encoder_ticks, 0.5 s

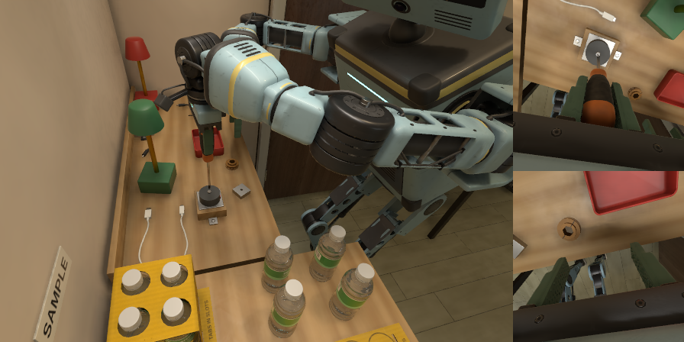R joints 111 56 -87 123 -93 90 -107, 419 -241 121, 0 0 -100, -11 -99 0, 78. L joints 126 1 -90 64 99 -94 65, 553 -34 224, 0 -1 -100, 2 -100 1, 29. Torso joints 414. Base. Camera 651 497 631, -30 -68 -67, -94 34 7
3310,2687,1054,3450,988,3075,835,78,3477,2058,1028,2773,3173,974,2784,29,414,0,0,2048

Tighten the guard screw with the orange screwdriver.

3311,2687,1056,3450,989,3076,836,78,3503,2060,984,2776,3216,1003,3529,0,413,0,0,2048
